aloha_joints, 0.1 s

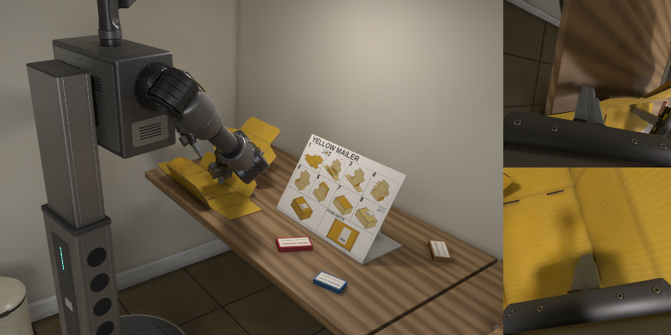R joints 43 6 -66 73 -46 -39 37, 526 76 18, 27 45 -85, 95 -25 17, 0. L joints 67 38 -110 56 -23 31 -63, 617 307 30, 21 -59 -78, -13 -81 58, 0. Torso joints 806. Base. Camera -686 -1290 887, 65 64 -41, 71 -70 3
[1.177, 0.669, -1.922, 0.976, -0.407, 0.540, -1.101, 0.00, 0.742, 0.100, -1.156, 1.269, -0.799, -0.677, 0.651, 0.00, 0.806, 0.000, 0.000, 0.000]

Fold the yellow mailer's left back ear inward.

[1.119, 0.517, -1.902, 0.684, -0.377, 0.803, -1.077, 0.00, 0.738, 0.089, -1.169, 1.232, -0.782, -0.666, 0.631, 0.00, 0.805, 0.000, 0.000, 0.000]
